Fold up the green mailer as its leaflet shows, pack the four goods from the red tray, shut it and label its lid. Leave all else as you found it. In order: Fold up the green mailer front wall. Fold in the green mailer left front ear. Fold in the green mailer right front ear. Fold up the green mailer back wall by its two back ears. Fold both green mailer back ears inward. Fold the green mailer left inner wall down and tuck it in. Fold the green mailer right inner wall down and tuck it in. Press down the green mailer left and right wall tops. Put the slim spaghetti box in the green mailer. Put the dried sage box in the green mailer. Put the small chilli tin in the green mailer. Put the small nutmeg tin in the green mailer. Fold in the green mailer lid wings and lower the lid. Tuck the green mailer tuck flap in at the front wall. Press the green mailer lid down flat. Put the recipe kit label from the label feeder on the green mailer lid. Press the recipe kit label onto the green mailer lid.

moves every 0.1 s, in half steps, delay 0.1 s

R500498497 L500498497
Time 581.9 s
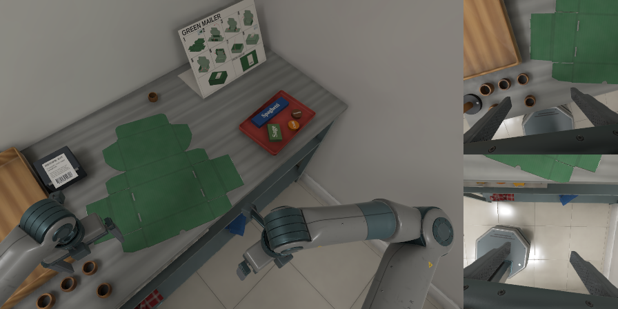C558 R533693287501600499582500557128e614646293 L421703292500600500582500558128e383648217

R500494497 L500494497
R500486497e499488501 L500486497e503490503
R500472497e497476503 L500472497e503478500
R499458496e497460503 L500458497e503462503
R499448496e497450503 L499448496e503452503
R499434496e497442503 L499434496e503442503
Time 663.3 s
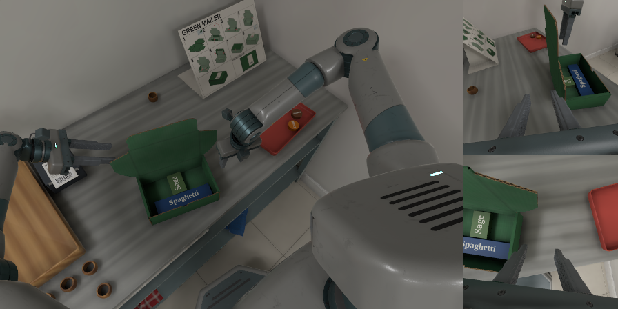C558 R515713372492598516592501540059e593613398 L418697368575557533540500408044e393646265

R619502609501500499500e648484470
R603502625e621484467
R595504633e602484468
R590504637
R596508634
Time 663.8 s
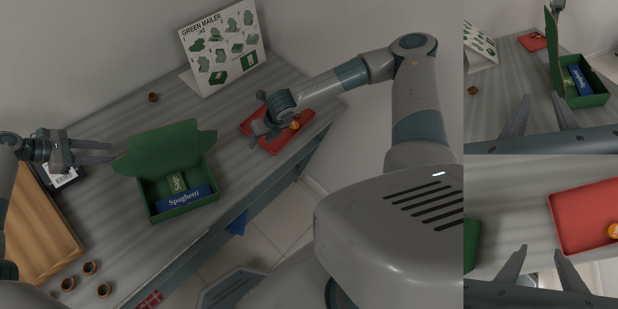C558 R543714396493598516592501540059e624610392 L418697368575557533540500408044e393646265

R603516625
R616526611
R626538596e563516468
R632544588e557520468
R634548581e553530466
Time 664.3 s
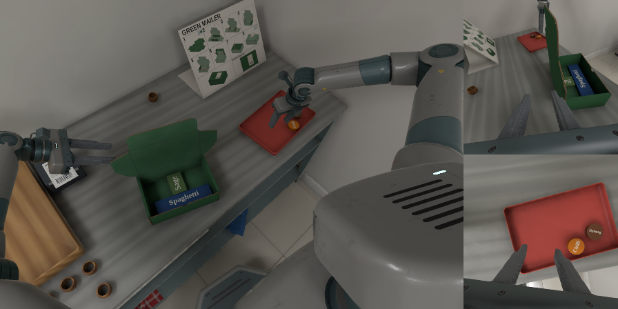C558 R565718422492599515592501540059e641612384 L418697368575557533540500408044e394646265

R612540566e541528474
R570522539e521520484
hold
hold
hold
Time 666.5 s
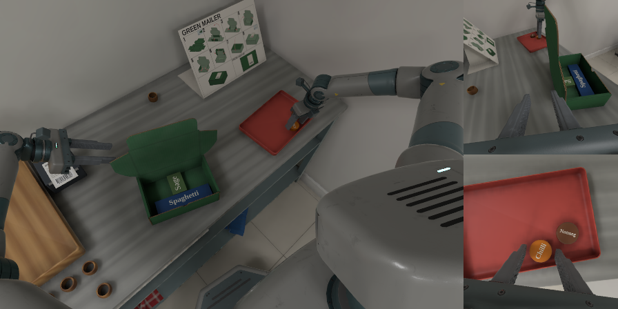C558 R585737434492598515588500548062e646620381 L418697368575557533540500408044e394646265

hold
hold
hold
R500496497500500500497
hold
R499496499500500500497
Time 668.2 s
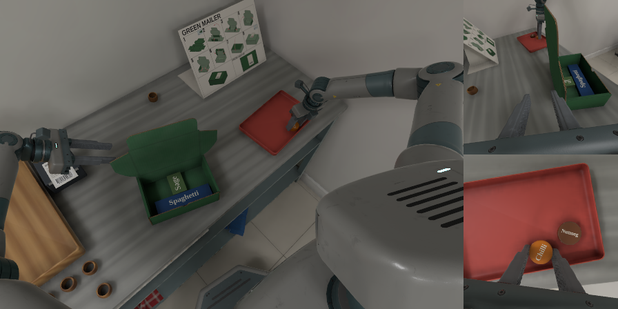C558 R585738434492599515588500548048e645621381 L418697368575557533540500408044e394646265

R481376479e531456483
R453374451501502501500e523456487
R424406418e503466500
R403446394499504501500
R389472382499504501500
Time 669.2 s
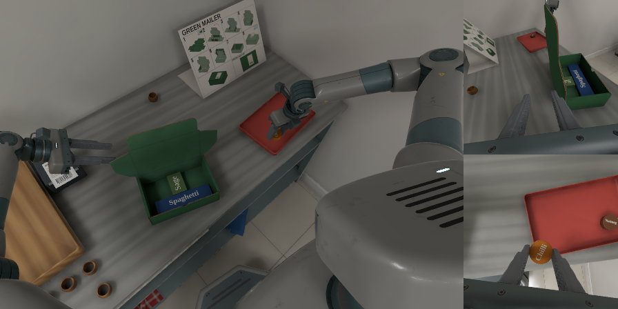C558 R557715405491598515590501544048e639614385 L418697368575557533540500408044e394646265

R381490379497504503500
R375492387497504503500
R364492402497504503500
R353492420e326518530
R345494432498502504500e319514517
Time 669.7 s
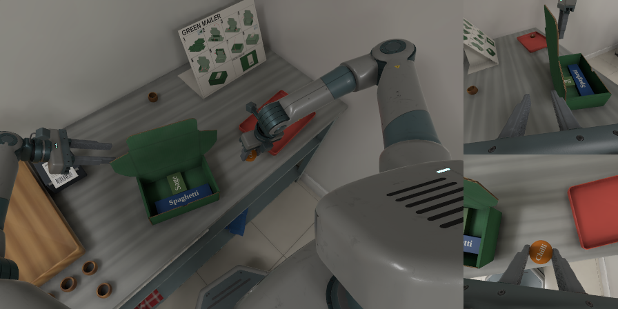C558 R529713378490598515591503542048e610618395 L418697368575557533540500408044e394646265

R340494441498504504500
R339494446
R340494447
R341494449
R340494447
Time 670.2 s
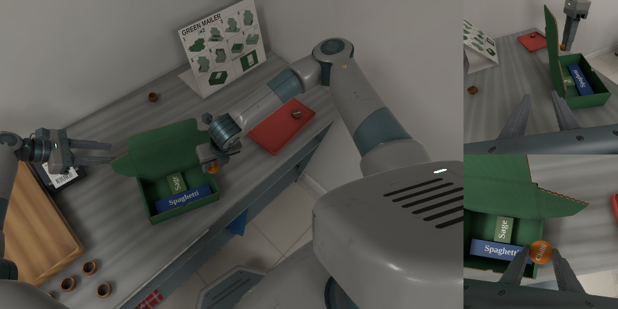C558 R498712366489598515592504540048e572621396 L418697368575557533540500408044e394646265

R340494450
R340496450
R358520461e372524438
R388562482e403546442
R428604503500500503500e439570453
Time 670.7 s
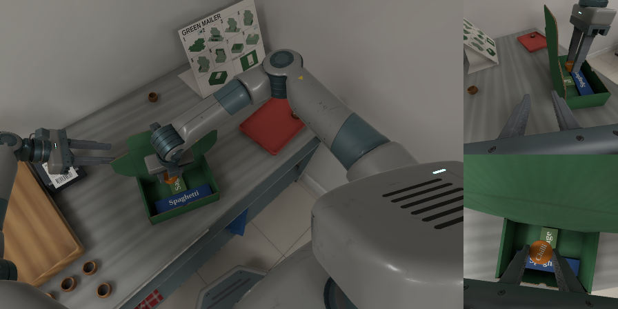C558 R464712355490598514592504540048e540624385 L418697368575557533540500408044e394646265

R462628512
R485620511
R497590505
R500554503
R503526500
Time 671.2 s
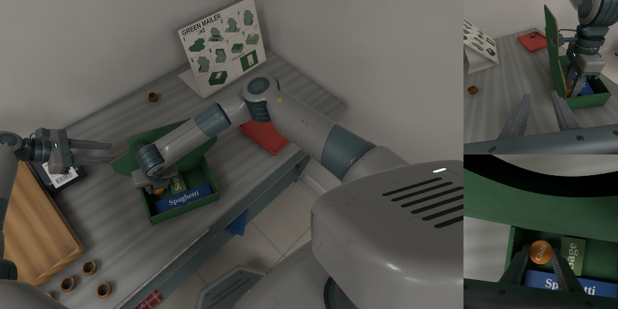C558 R450735355489598514592505540048e531638377 L418697368575557533540500408044e394646265

hold
hold
hold
hold
hold
hold
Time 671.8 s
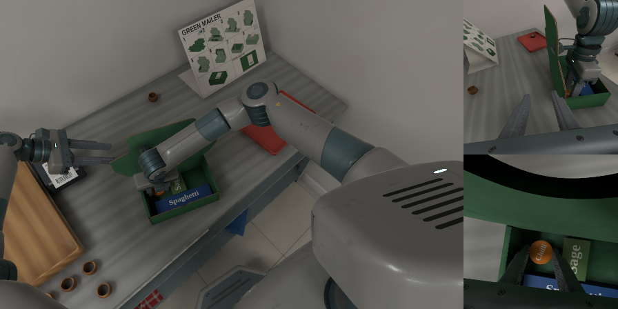C558 R450738355488598514592505540048e531640376 L418697368575557533540500408044e394646265

R507500502
hold
hold
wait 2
R503500500500500500506
hold
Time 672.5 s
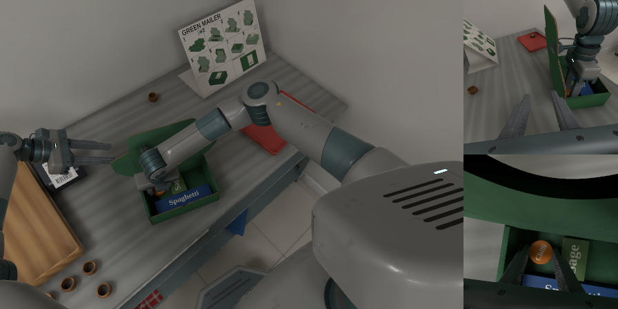C558 R451738355488598514592505540048e532640376 L418697368575557533540500408044e394646265

hold
hold
R504472496
R511420488
R528376486
R556360490
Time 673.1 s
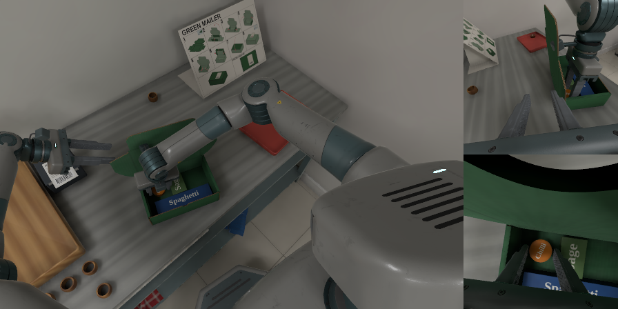C558 R451735355489598514592505540054e532638378 L418697368575557533540500408044e394646265

R590382505
R625426525
R648464539
R662488546
R666496548
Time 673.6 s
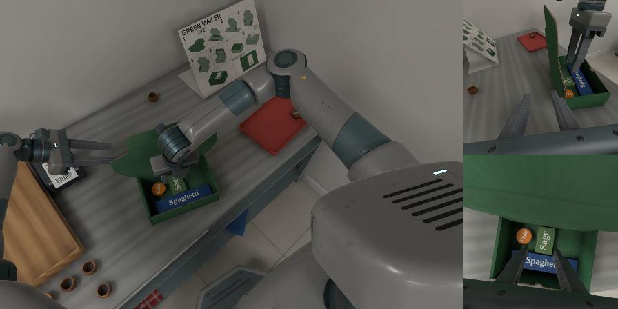C558 R470714357488598515592505540054e548624389 L418697368575557533540500408044e394646265

R666500548500500497500
R666500548e657484526
R664498549e665480516
R664498552500500497500e667482504
R661500557e672484491
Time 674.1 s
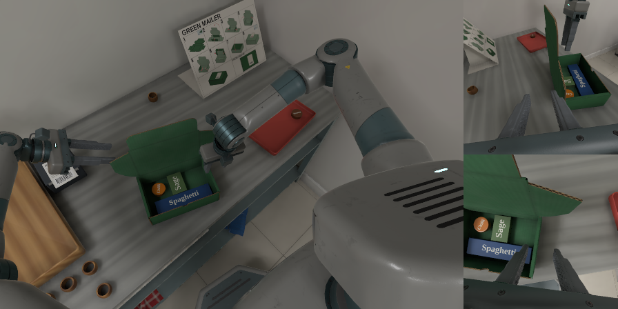C558 R504713368488598515592505540054e583620397 L418697368575557533540500408044e394646265

R652500571502500496500e670478483
R633500595e650476473
R611500618
R594502636502502496500
R582502646
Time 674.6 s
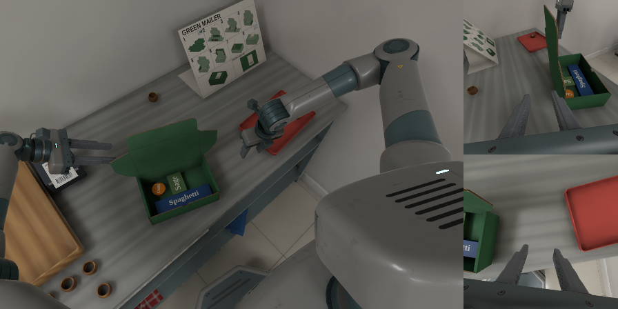C558 R534713385490598515592503540054e618616394 L418697368575557533540500408044e394646265

R579502649
R579502649501500499500e549488480
R585504646503500497500
R593510637
R609520622
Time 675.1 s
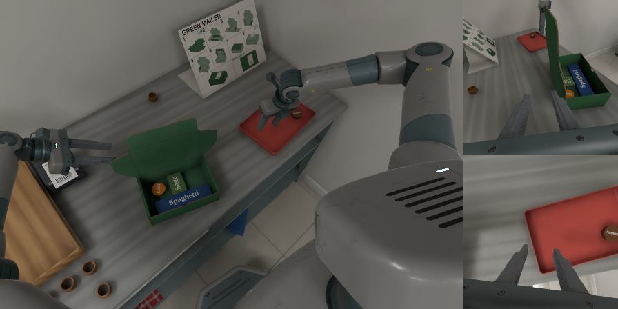C558 R551714417491598515592502540054e633613388 L418697368575557533540500408044e394646265

R621530609503500497500
R632536599
R634538592e528514483
R637540590
R618532575
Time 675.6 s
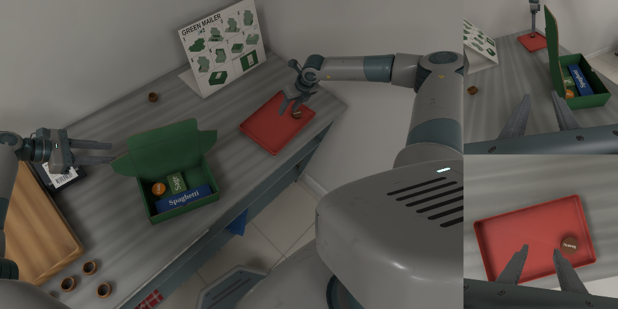C558 R576721441492599515592501540054e642616383 L418697368575557533540500408044e394645265

R575520545503500497500
R531506520
hold
hold
R499498496
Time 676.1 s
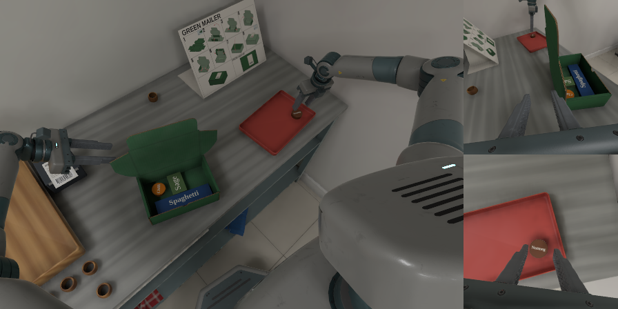C558 R591726451493598516592500540054e644618382 L418697368575557533540500408044e394645265

R499498496500500500500
hold
R499506496500500500507e496516504 Le501510507
R498526491
R495544488499500501500
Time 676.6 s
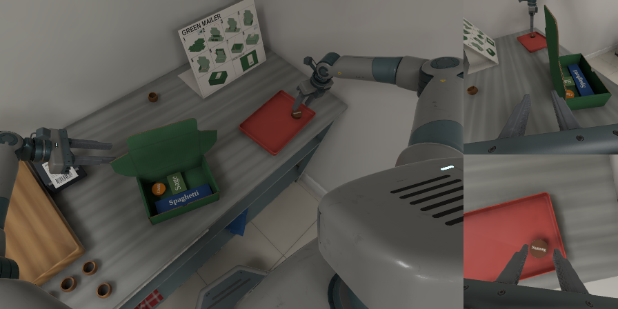C558 R591726451493598516592500540054e644618382 L418697368575557533540500408044e394645265

R495548491
R496544496
R499542496 L500498497
R500534497
hold
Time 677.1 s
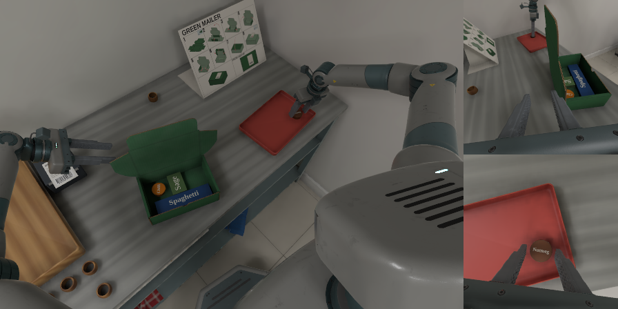C558 R591736450492599515592501540061e642624383 L418697368575557533540500408044e394646265

hold
R500500497
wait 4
R497496497
R496496496
hold
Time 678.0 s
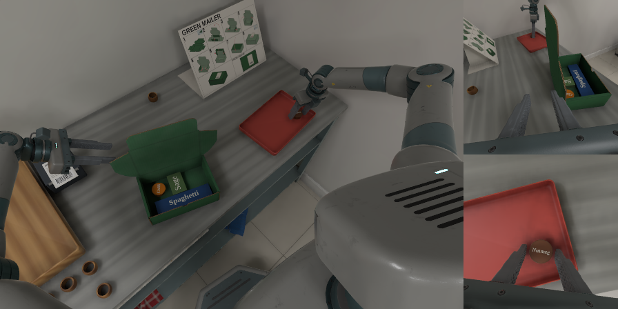C558 R591739450493599516592501540061e641625383 L418697368575557533540500408044e394646265

hold
hold
R500496497501500499497
hold
R500496497500500500497
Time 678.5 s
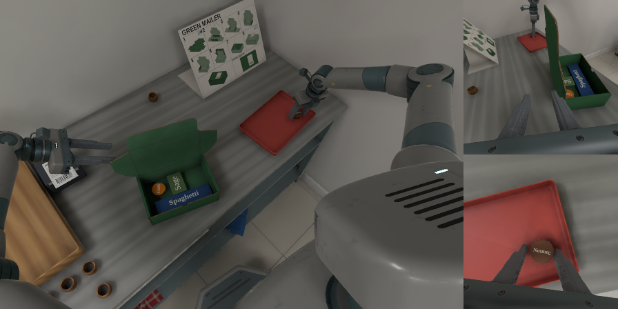C558 R590738450493598516592501540058e641625383 L418697368575557533540500408044e394646265

hold
R500498497500502500497
hold
R500498497500500500497
hold
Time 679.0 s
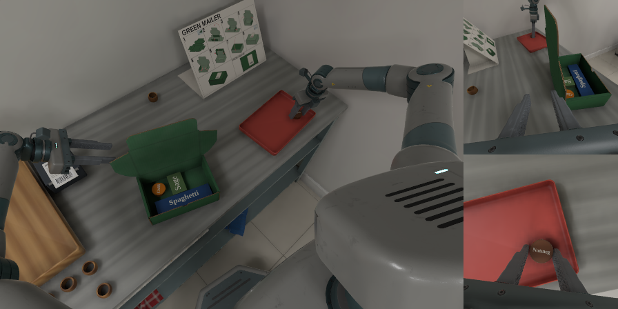C558 R591738450493598516592500539052e641625383 L418697368575557533540500408044e394646265

R499496499500500500497
hold
R499492499
R499452496
R496400493
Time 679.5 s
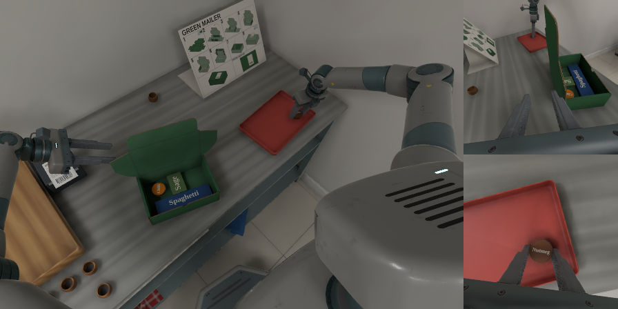C558 R590738450493599516592500539048e641625383 L418697368575557533540500408044e394646265

R476374470
R452382438501500499500e531450486
R426418405e513462494
R407454384500500497500
R398476374
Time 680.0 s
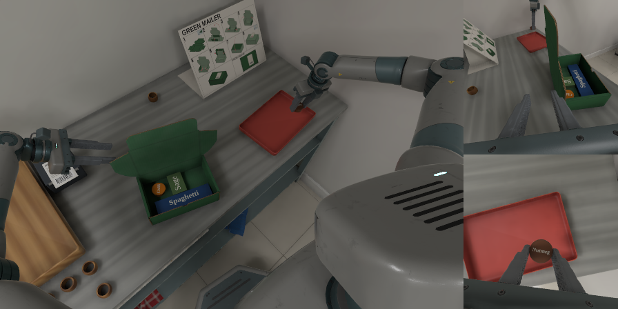C558 R586720444493598516592500539048e648616380 L418697368575557533540500408044e393647265

R393488368500500497500
R393490368
R393490368e436504536
R394490367499498499500e424502541
R394492367e408506544
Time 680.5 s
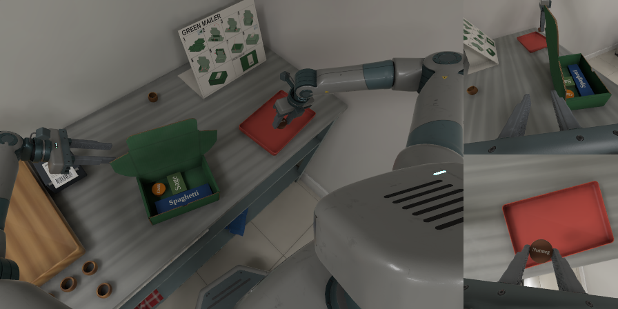C558 R562715415496598518592497539048e642615384 L418697368575557533540500408044e394646265

R394492367499500499500e394510546
R396492368e380510546
R391492372499500499500
R385490380
R371490398
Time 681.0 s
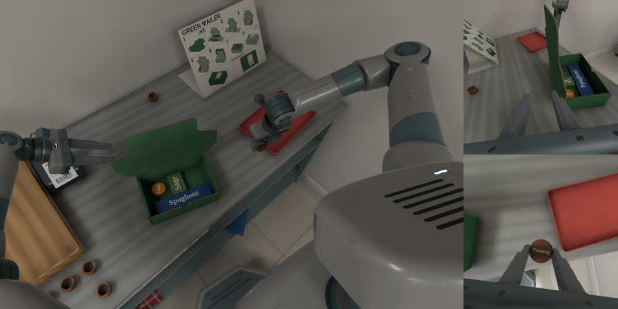C558 R539713387497598518592496539048e619617393 L418697368575557533540500408044e394646265

R359490420500500500500
R348492440e317510508
R340492453500500500500
R338492460
R339496461
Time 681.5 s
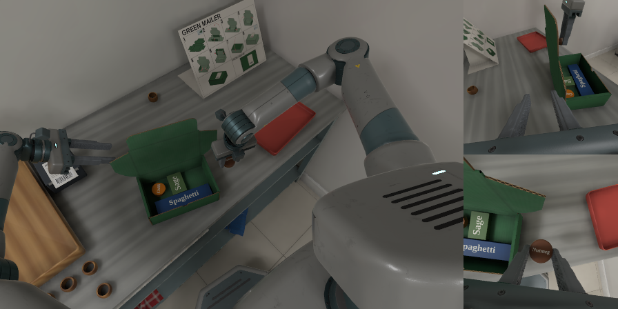C558 R509712371498598518592494539048e582620397 L418697368575557533540500408044e394646265

R361530477
R390572494
R434612508
R472630511
R497612508
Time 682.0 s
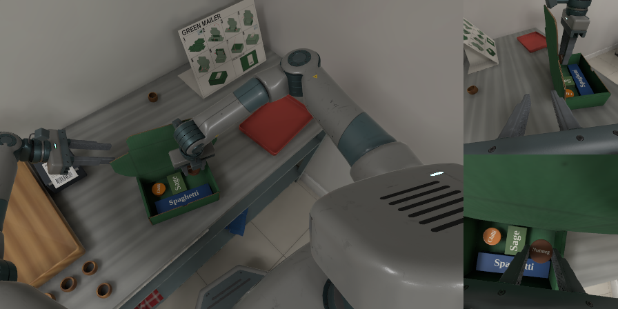C558 R481721367499598518592494539048e555628391 L417697368575557533540500408044e393646265

R507582507
R507544505
hold
hold
hold
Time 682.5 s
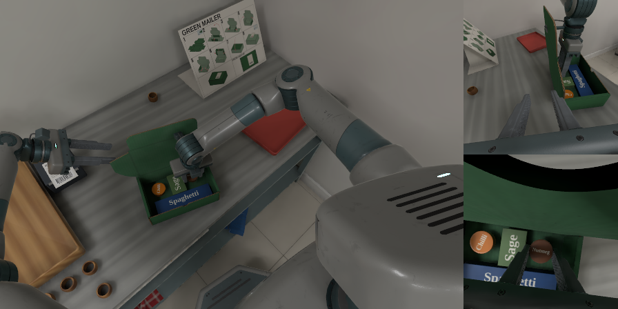C558 R480735368497598518592496539048e554637389 L418697367575557533540500408044e394646265

hold
hold
R507506502
R510494502
R510498502
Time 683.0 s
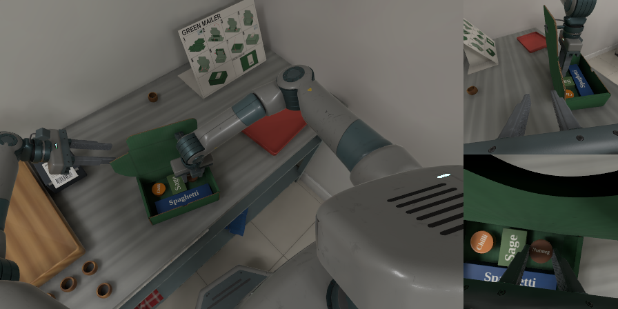C558 R480735368496598517592497539048e555637389 L418697368575557533540500408044e394646266

R510506502
R507514502
R507522502
hold
hold
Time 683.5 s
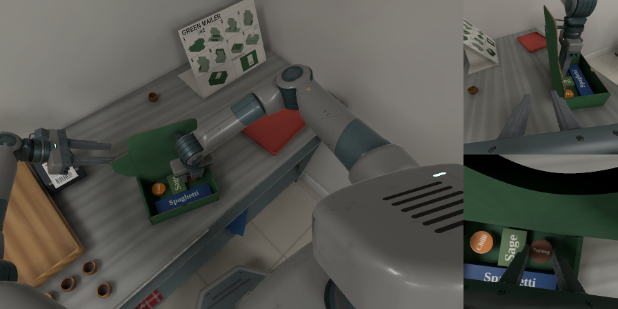C558 R480735368497598518592496539048e555637389 L418697368575557533540500408044e393646265

R508522503
hold
hold
R506500500
R503482497
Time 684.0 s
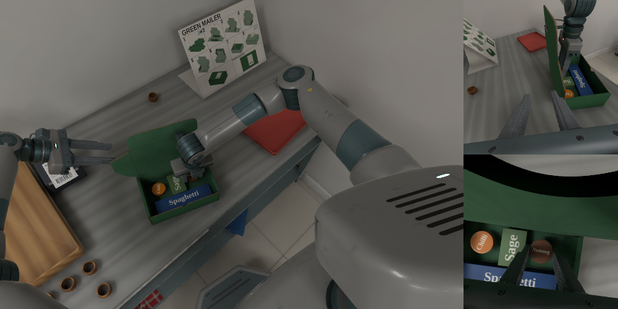C558 R480735368495598517592498540048e555637389 L418697368575557533540500408044e394646265

R504478499
R508478500
hold
hold
hold
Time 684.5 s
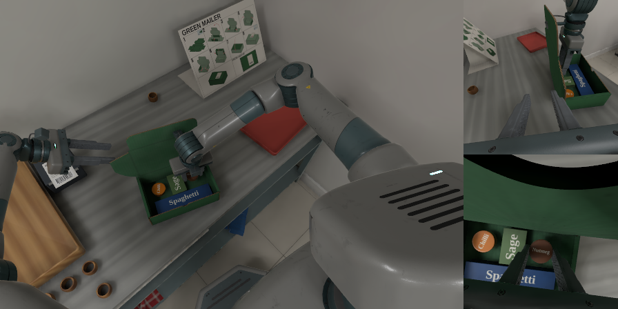C558 R481732368498598518592495539048e554635389 L417697368575557533540500408044e393646265

hold
hold
hold
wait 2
R506500500
R507500502
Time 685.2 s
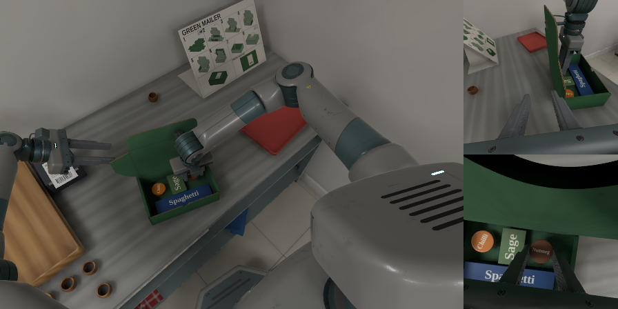C558 R481732368498598518592495539048e554635389 L418697368575557533540500408044e393646265

hold
hold
hold
hold
R501510499
R503520500
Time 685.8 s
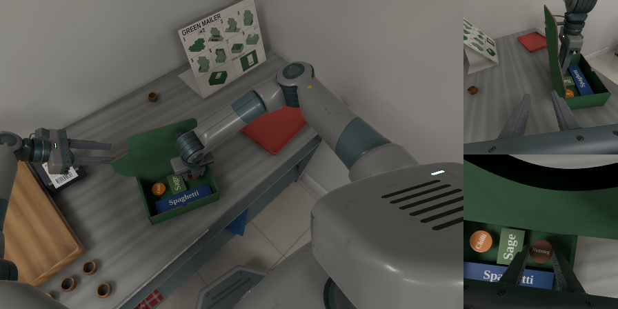C558 R481732368498598518592495539048e555635390 L418697368575557533540500408044e393646265

R503528500
R501528501
R503520500
hold
hold
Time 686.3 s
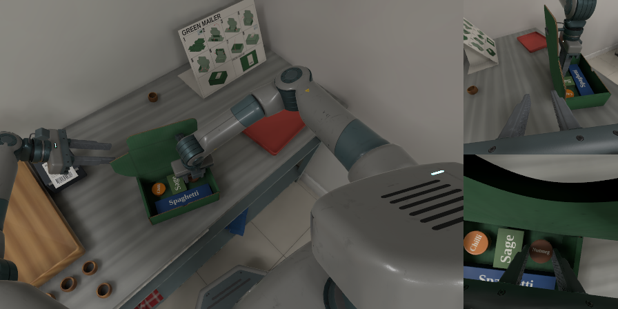C558 R481737368498598518592495539048e555638389 L418697368575557533540500408044e394646265

hold
R501498499500500500506
hold
R501488499
R503442489e497462508
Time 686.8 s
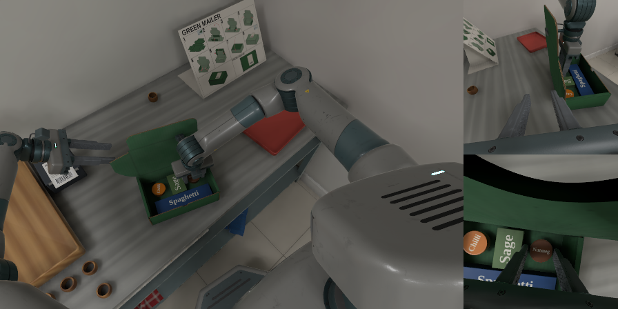C558 R481738368498598518592495539054e555639389 L418697368575557533540500408044e394646265

R507390481499504501500e503432516
R513362478494518503500e516420521
R525366483487536506500e540432523
R544390495480556507500
R562414509475570511500
